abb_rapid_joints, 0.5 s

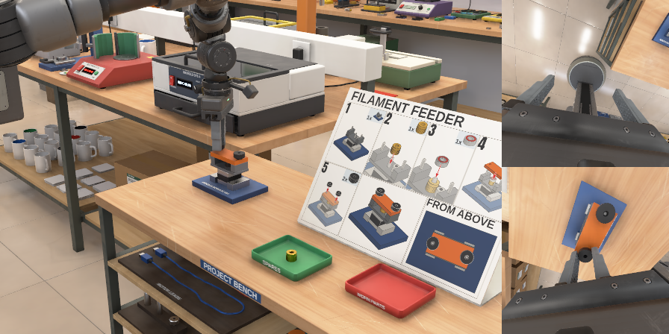R joints 104 22 -129 89 -56 14 -143, 573 -230 104, 0 0 -100, -86 -51 0, 25. L joints 127 18 -96 129 -71 31 -156, 373 104 333, 0 0 -100, 0 -100 0, 110. Torso joints 789. Base. Camera -421 -1260 596, 68 64 -36, 68 -73 -1
T_ROB_R: MoveAbsJ [104.4,21.6,-129.2,89.0,-56.5,14.0,-143.4], vmax, fine, tool0;
T_ROB_R: g_MoveTo 24.7;
T_ROB_L: MoveAbsJ [127.4,18.1,-95.9,128.5,-71.1,31.1,-156.0], vmax, fine, tool0;
T_ROB_L: g_MoveTo 110.0;
Set_torso [789.5];
Set_base [0.0,0.0,0.0];

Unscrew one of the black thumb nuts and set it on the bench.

T_ROB_R: MoveAbsJ [104.3,21.7,-128.6,88.9,-57.1,13.9,-140.4], vmax, fine, tool0;
T_ROB_R: g_MoveTo 35.3;
T_ROB_L: MoveAbsJ [127.4,18.0,-95.9,128.5,-71.1,31.1,-156.1], vmax, fine, tool0;
